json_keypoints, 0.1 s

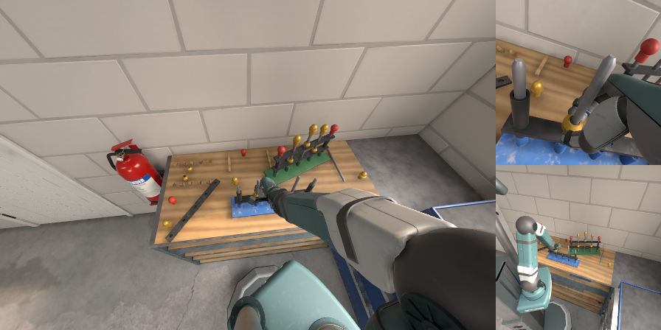R 197 451 133, -26 25 -93, 73 68 -2, 22, tips 16 26 124, 24 64 125, 6 63 125. Base. Head 53 54. Camera -16 232 763, 35 47 -81, 80 -60 0
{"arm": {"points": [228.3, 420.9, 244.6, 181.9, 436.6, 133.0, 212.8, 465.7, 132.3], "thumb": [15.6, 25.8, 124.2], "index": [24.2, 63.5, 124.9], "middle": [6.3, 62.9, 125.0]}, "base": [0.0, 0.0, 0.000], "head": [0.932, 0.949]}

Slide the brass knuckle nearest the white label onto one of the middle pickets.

{"arm": {"points": [228.2, 420.9, 232.4, 187.3, 442.0, 120.7, 207.4, 460.8, 120.3], "thumb": [16.4, 38.1, 121.1], "index": [23.2, 58.0, 123.2], "middle": [6.0, 57.0, 122.9]}}
